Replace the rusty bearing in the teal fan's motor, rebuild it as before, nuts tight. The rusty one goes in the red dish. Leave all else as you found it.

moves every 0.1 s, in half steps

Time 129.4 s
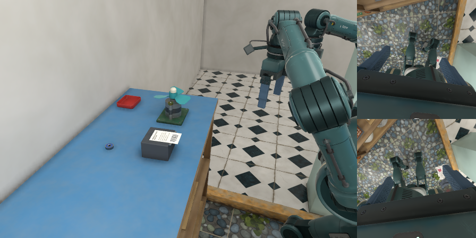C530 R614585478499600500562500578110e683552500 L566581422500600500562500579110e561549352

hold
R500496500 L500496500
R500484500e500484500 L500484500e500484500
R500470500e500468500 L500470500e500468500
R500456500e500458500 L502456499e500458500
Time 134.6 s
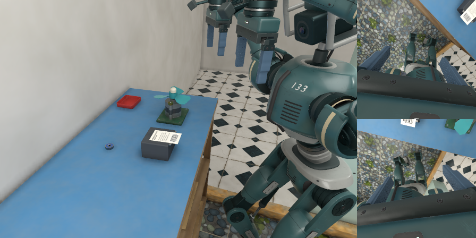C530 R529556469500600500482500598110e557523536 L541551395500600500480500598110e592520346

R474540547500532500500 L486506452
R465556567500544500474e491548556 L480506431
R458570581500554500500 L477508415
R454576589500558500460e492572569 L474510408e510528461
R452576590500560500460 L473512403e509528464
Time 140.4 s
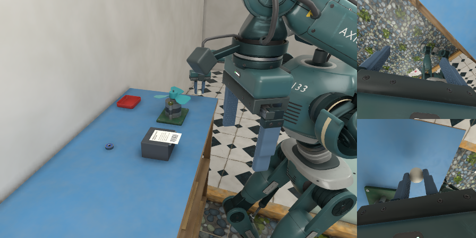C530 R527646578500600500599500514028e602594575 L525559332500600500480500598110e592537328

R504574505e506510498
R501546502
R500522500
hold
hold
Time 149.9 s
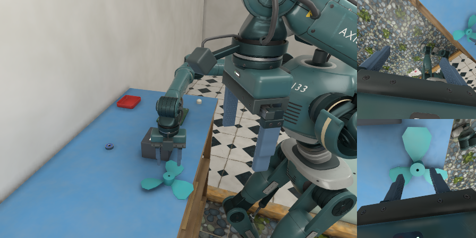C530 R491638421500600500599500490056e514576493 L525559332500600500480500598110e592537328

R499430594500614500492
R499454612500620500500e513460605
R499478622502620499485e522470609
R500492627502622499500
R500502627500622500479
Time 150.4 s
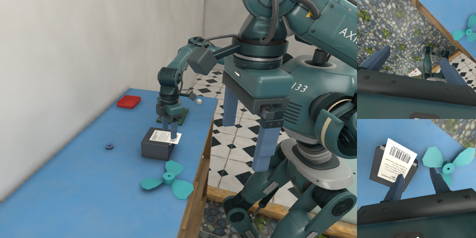C530 R490627450499600500539500408056e518567520 L525559332500600500480500598110e592537328

R498504628500622500500
R498504628502620499500
R500502627502620499500
R500502627500622500500e562500586
R500502627500622500500
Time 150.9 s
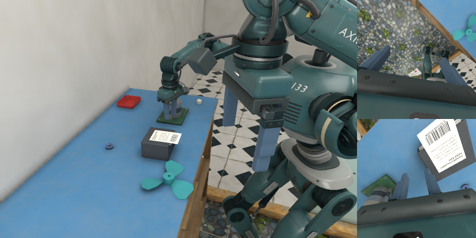C530 R490628484499600500435499424035e532567547 L525559332500600500480500598110e592537328

R500500627500620500500
R500502627502620499500
R499502622502616499500
R498502615502610499500
R499500594500590500500
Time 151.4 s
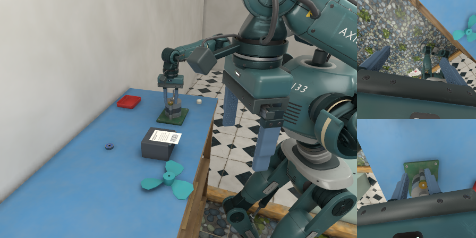C530 R489628514500600500401500511035e549573564 L525559332500600500480500598110e592537328

R498500564500562500500
R499500534502534499500
R500500513502514499500
R500500503
hold
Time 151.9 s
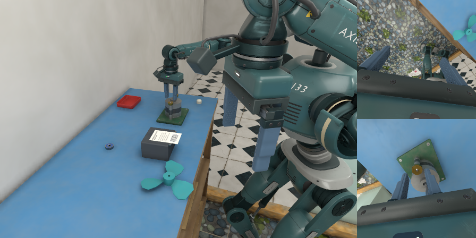C530 R489628526500600500414500550035e553575566 L525559332500600500480500598110e592537328

hold
R499514498500510500500
R499528498500520500500e500498500
R500536500500520500500
R500532500501514502500
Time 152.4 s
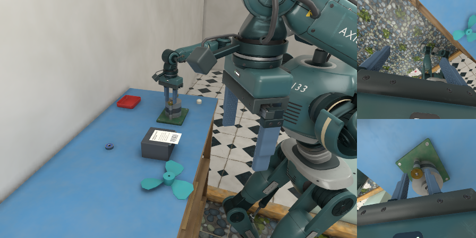C530 R489634526500600500420500560035e553574566 L525559332500600500480500598110e592537328

R500522500
R500508500500502500500
hold
R500498500498500501465
R500500500
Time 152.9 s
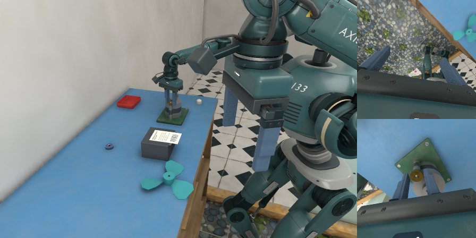C530 R489635526499600500421500561028e553575566 L525559332500600500480500598110e592537328

R500500500500500500500
hold
hold
hold
R502502499500452500500
R500502497500402500500
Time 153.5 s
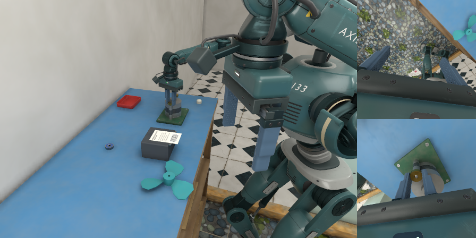C530 R489635526499600500414499552025e553575566 L525559332500600500480500598110e592537328

R502502499500380500500
R502502499500378500500e499496498
R502502499500376500500
R502502499500376500500
R503502497500378500500
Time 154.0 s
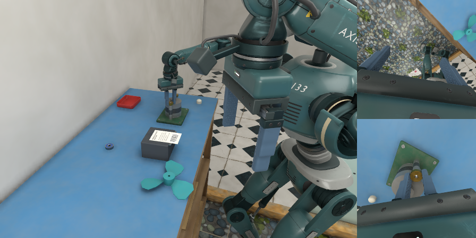C530 R488635526499600500415499447025e553575566 L525559332500600500480500598110e592537328

R503500497500378500500
R503500497500378500500
R504500499500376500500e499494498
R504500499500376500500
R504502499502378499500
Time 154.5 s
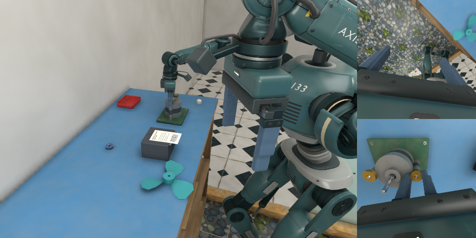C530 R488635526499600500508500400025e553575566 L525559332500600500480500598110e592537328

R503502500502378499500
R503500500502378499500
R503500500502378499500
R503500500502378499500
R503500500500378500500e499496498
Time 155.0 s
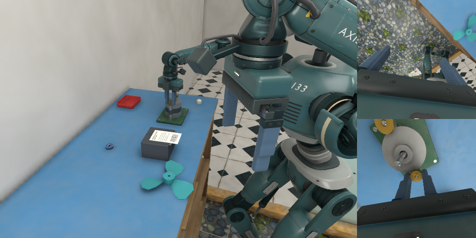C530 R489635526499600500593501462025e552576566 L525559332500600500480500598110e592537328

R501500502500378500500
R501500502500378500500
R501500502500378500500
R501500502500380500500
R501500502500380500500e499496498
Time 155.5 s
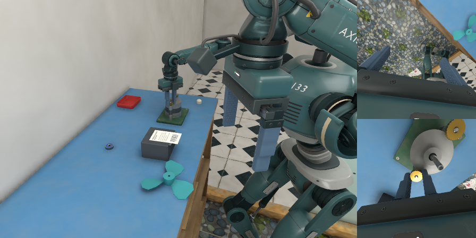C530 R489635526500600500582501557025e552577566 L525559332500600500480500598110e592537328

R501500502500378500500
R500500500500378500500
R500500500500380500500
R500500500500388500500
R500502500500428500500
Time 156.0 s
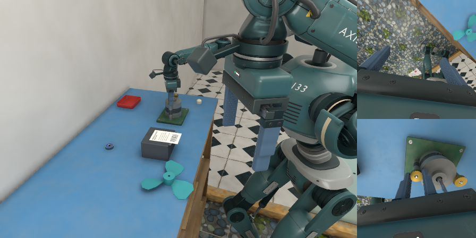C530 R489635526500600500487500599025e552577566 L525559332500600500480500598110e592537328

R500502500500472500500
hold
hold
R500502500500550500510e499494498
R500502500500598500500
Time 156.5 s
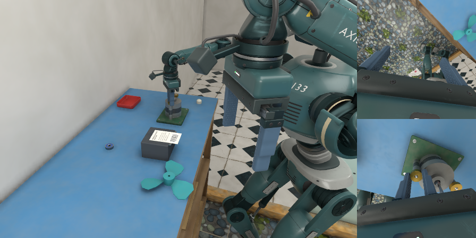C530 R489635526500600500478500597028e552577566 L525559332500600500480500598110e592537328

R499500498500620500500
R500500500500622500500
R500500500501624502500e499494498
R500500500501624502500
R500498500500622500500
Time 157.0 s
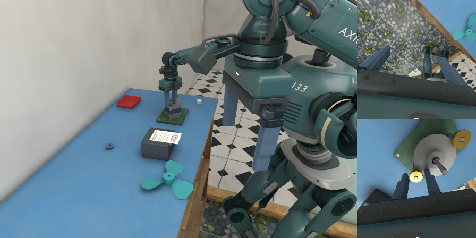C530 R489635526499600500570500572035e552576566 L525559332500600500480500598110e592537328

R500500500500622500500
R500500500500622500500
R500500500500622500500
R500500500500622500500e504494502
R500500500500622500500
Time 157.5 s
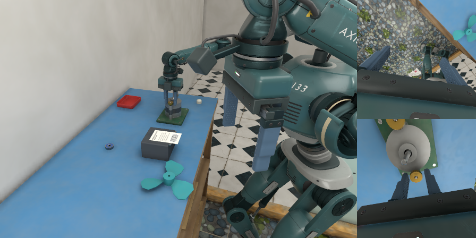C530 R489635526500600500591500459035e552576566 L525559332500600500480500598110e592537328

R500498500500622500500
R500500500500624500500
R500500500501624502500
R500500500500622500500e499496498
R500500500500622500500
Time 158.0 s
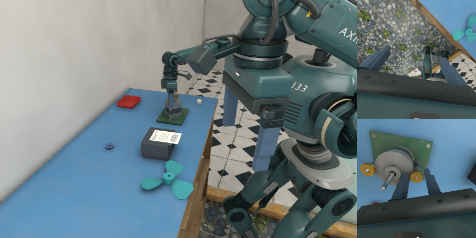C530 R489635526500600500503500400035e552576566 L525559332500600500480500598110e592537328

R500500500500622500500
R500502500500622500500
R500500500500622500500e499494498
R500500500500622500500
R500498500500622500500
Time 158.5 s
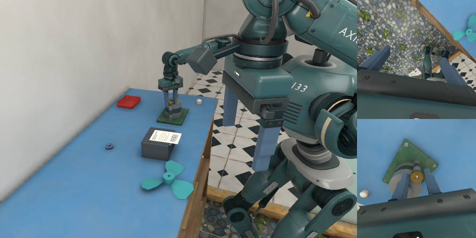C530 R489635526500600500418499443035e553575566 L525559332500600500480500598110e592537328

R500500500500624500500
R500500500500616500465
R500500500500576500500
R500500500500524500500
R503500500502458499500e499494498
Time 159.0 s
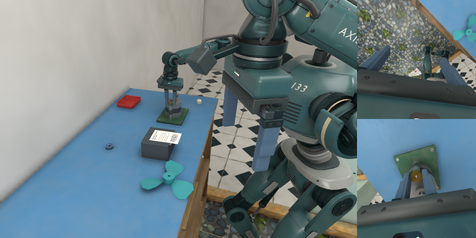C530 R489635526499600500404499529025e553576566 L525559332500600500480500598110e592537328

R503500500502406499500
R502500499500382500500
R502500499499376498500
R502500499499374498500
R503500500500374500500e499496498
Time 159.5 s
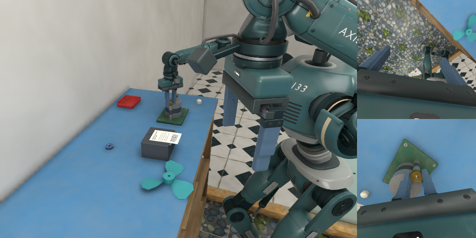C530 R489635526499600500417499445025e552576566 L525559332500600500480500598110e592537328

R503500500500376500500
R503500500500376500500
R502500499500376500500
R502500499500378500500
R502500499500378500500e499496498
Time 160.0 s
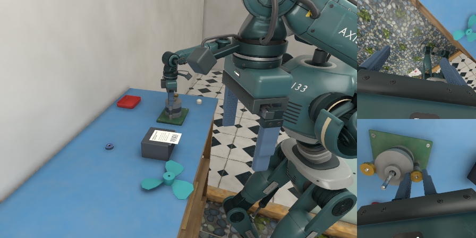C530 R489635526499600500525500403025e553576566 L525559332500600500480500598110e592537328

R502500499500376500500
R502500499500376500500
R502500499500376500500
R502500499500376500500
R502500499500376500500e499494498
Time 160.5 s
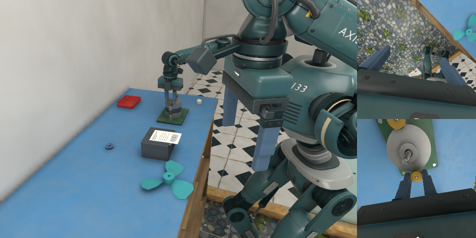C530 R489635526500600500595500470025e552576566 L525559332500600500480500598110e592537328

R502500499500378500500
R502500499500378500500
R502500499500376500500
R502500499500376500500
R502500499500376500500
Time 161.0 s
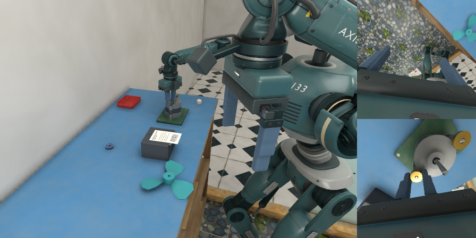C530 R489635526500600500569500572025e552576566 L525559332500600500480500598110e592537328

R502500499500376500500e504496502
R502500499500376500500
R502500499500386500500
R503500500500426500500
hold
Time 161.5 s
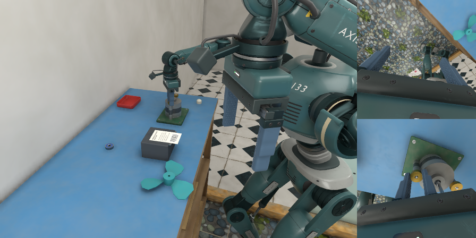C530 R489635526499600500471500596025e552576566 L525559332500600500480500598110e592537328

hold
hold
R502500499500550500510
R502500499500598500500
R503500500500622500500e499494498
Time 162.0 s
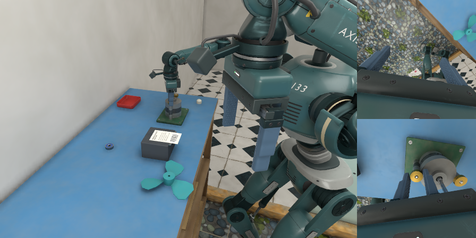C530 R489635526499600500499500600033e552577566 L525559332500600500480500598110e592537328

R500500500500624500500
R499500498498622501500
R500500500500622500500
R501500502500622500500
R500500500500622500500
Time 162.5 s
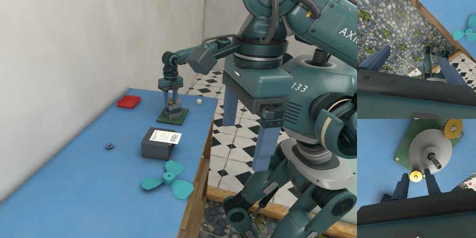C530 R489635526500600500589500545035e552576566 L525559332500600500480500598110e592537328

R500500500500622500500e499494498
R498500501500624500500
R498498501500624500500
R500500500500622500500
R500500500500622500500
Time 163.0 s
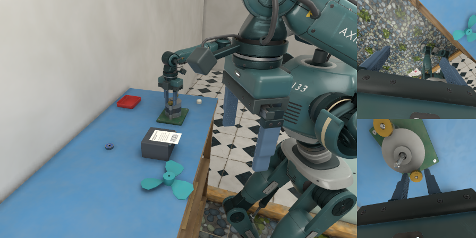C530 R489635526500600500580500440035e552576566 L525559332500600500480500598110e592537328

R500502500500622500500e504494502
R500500500501622502500
R500500500501622502500
R500500500500624500500
R500500500500624500500
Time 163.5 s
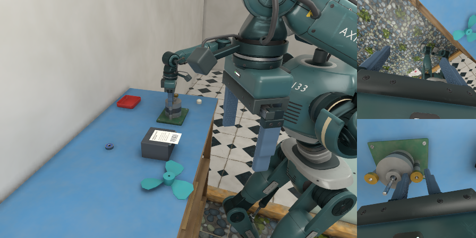C530 R489635526499600500481500402035e553576566 L525559332500600500480500598110e592537328

R500500500500622500500e499496498
R500500500500622500500
R500498500500622500500
R500500500500622500500
R500502500500622500500e499494498
